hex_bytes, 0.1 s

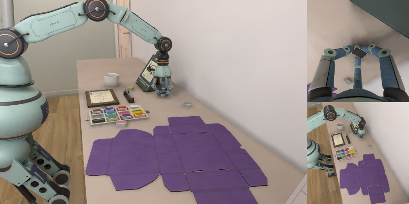R 48 397 1199, 0 100 0, 93 0 38, 27, tips 0 -20 146, 18 10 146, -20 11 146. Base. Camera 418, 0 35 94, 100 0 0

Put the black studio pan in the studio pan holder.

7CC7A2798800800800EA0800800800800800800800800800800800800
